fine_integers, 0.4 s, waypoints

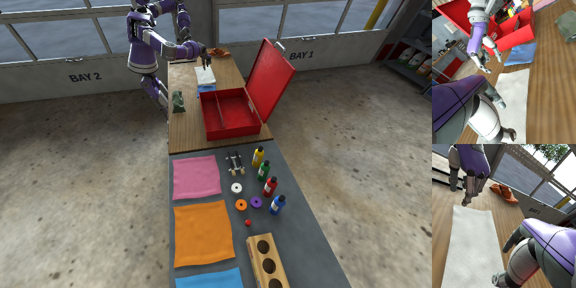R 452 -176 979, 0 1 -100, 56 83 1, 26, tips 15 19 124, 15 75 125, 7 44 74, -10 40 66. L 364 -6 974, 1 -1 -100, -55 83 -1, 25, tips 15 -19 124, 15 -75 126, 6 -44 74, -10 -40 66. Base. Camera 277 -1669 1734, 10 64 -76, 98 -18 -2
45200,-17602,97919,-9172,-30044,-195,2583,1467,1857,12447,1522,7504,12534,665,4376,7426,-987,4000,6632,36394,-604,97419,-9056,30033,-216,2541,1502,-1882,12437,1542,-7466,12577,646,-4380,7386,-992,-3997,6598,0,0,0

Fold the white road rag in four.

49188,-11175,92713,-1685,-31384,-441,2608,1565,1736,12447,1522,7605,12534,664,4369,7427,-989,4000,6642,37905,-6403,92520,-1503,31357,-473,2643,1494,-1718,12436,1542,-7565,12577,643,-4372,7386,-990,-3997,6607,-4,-6,0
